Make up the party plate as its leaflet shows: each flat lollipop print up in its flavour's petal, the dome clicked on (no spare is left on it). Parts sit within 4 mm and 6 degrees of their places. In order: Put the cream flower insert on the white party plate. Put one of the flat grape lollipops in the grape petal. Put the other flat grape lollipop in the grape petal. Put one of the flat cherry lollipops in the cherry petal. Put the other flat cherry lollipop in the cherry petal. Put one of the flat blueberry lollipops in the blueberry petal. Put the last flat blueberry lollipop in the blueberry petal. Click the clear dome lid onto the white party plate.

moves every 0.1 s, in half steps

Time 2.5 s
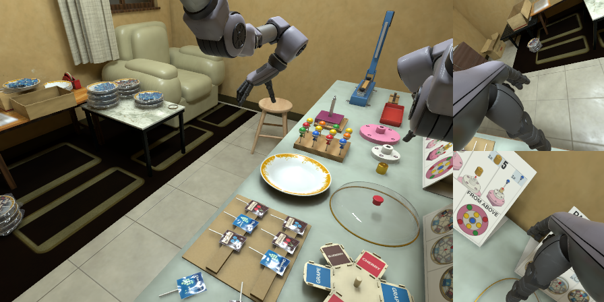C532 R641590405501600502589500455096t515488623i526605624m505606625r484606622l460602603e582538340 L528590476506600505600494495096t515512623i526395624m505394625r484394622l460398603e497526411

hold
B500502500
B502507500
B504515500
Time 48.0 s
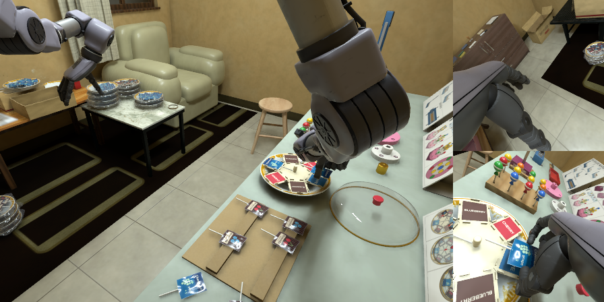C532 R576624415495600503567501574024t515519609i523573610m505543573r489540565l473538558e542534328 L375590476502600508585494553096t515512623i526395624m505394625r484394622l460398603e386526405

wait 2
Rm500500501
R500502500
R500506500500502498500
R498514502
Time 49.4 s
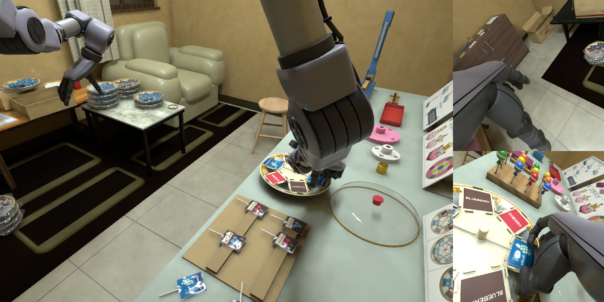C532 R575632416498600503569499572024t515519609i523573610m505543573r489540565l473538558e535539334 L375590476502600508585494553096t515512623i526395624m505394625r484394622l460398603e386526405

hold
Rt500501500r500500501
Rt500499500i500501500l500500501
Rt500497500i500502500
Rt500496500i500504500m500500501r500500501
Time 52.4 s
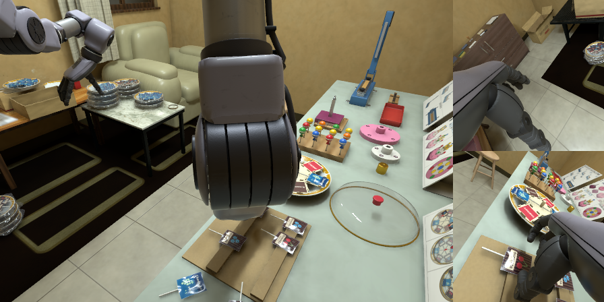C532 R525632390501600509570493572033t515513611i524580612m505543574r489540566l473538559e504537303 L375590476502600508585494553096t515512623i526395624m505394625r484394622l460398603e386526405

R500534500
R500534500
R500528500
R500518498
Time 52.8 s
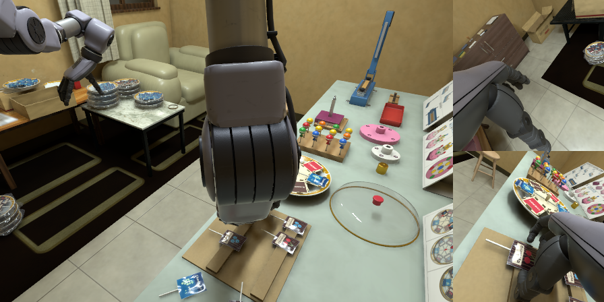C532 R525638390500600509570493571033t515514610i524579612m505543574r489540566l473538559e505539307 L375590476502600508585494553096t515512623i526395624m505394625r484394622l460398603e386526405

R500510498
R500508500
Rt500499502
hold
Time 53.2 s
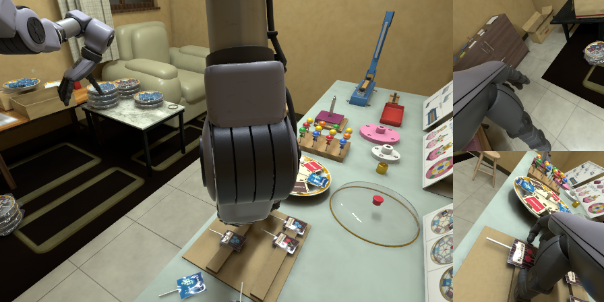C532 R525639390499600509570494572032t516514609i524579612m505543574r489540566l473538559e505539308 L375590476502600508585494553096t515512623i526395624m505394625r484394622l460398603e386526405

Rt499498503
Rt500502500i500498498
Rt500505499i500495497
hold
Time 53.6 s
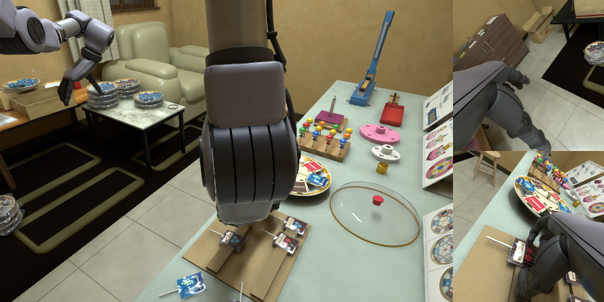C532 R524639390499600509570494572029t516516608i524576610m505543574r489540566l473538559e505539308 L375590476502600508585494553096t515512623i526395624m505394625r484394622l460398603e386526405

Rt500501500i500501500
Rt500503500i500499499m500500498r500500498l500500499
Rt500504500i500497499m500500497r500500497l500500498
Rm500500497r500500497l500500497
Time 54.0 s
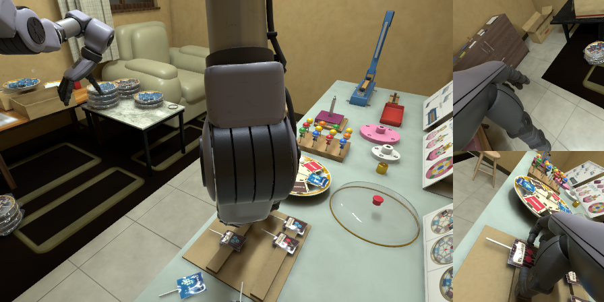C532 R525639390499600509570494572027t516518607i523574609m505543572r489540564l473538558e505539308 L375590476502600508585494553096t515512623i526395624m505394625r484394622l460398603e386526405

Ri500498500m500500497r500500497
Rr500501498
R502498500t500504501m500500498
R502492502
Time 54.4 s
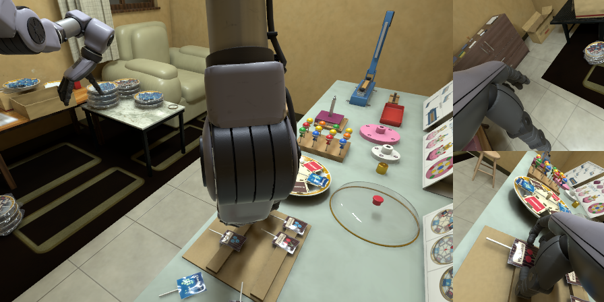C532 R525639390499600509570494572025t515519608i523574609m505543569r489541561l473538556e505539308 L375590476502600508585494553096t515512623i526395624m505394625r484394622l460398603e386526405

R508476505502498500500l500501499
R515458511502494500500
R530448522500484498500
R543446536498476500500
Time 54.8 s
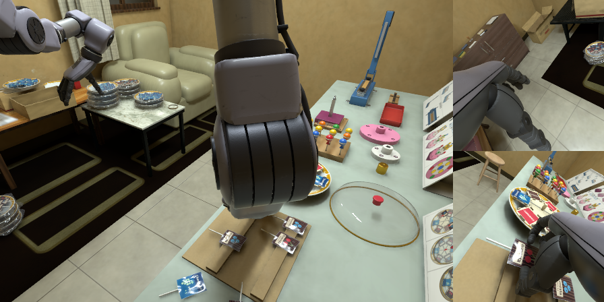C532 R529630393499600509563493577025t515519609i523574610m505543569r489541561l473539555e508537305 L375590476502600508585494553096t515512623i526395624m505394625r484394622l460398603e386526405

R557452547498470500500
R560464551496466502500
R560474555496464502500
R558482555496464502500
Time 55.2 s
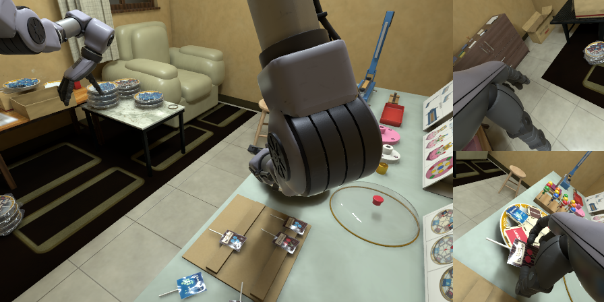C532 R542623405495600506542497591025t515520609i523574610m505543569r489541561l473539555e524535309 L375590476502600508585494553096t515512623i526395624m505394625r484394622l460398603e386526405

R558486555496464500500
R558490553498464500500
R554494548498466500500
R554496548496468498500
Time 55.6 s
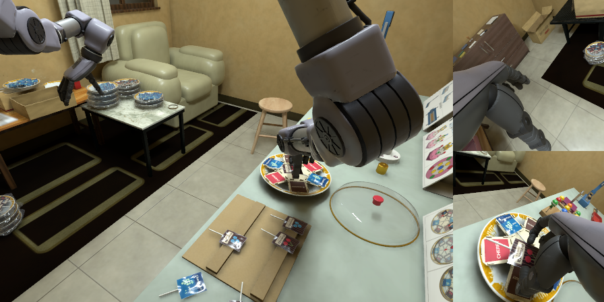C532 R555621416494600503516498599024t515520609i523574610m505543569r489541561l473539555e539533320 L375590476502600508585494553096t515512623i526395624m505394625r484394622l460398603e386526405

R555498546496470498500
R553498546496472498500
R551500544496472498500
R549502542498472498500
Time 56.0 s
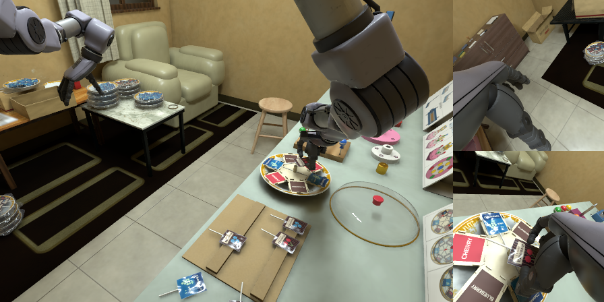C532 R566621426496600499495501600024t515520609i523574610m505543569r489541561l473539555e549530334 L375590476502600508585494553096t515512623i526395624m505394625r484394622l460398603e386526405

R547504542500474498500
R545506540500474500500
R541510535500476500500
R536510531500478500500
